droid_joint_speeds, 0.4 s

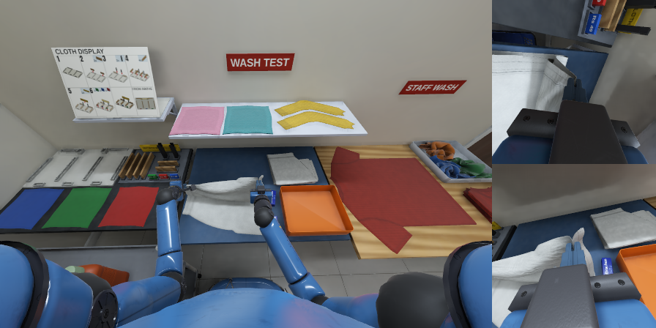R joints -28 -7 106 -41 -40 44, 562 -65 994, 93 2 -37, 2 -100 0, 4. L joints 18 3 96 11 -56 74, 592 342 922, 70 6 -71, 71 5 70, 3. Torso joints 766. Base. Head 0 50. Camera 107 0 1688, 64 0 -77, 0 -100 0

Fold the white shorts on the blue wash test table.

[0.19, 0.44, -0.07, 0.56, -0.37, -0.63, 0.97, -0.07, 0.43, -0.23, -0.12, -0.52, 0.10, 1.00, 0.000, 0.000, 0.000, 0.000, 0.00, 0.00]
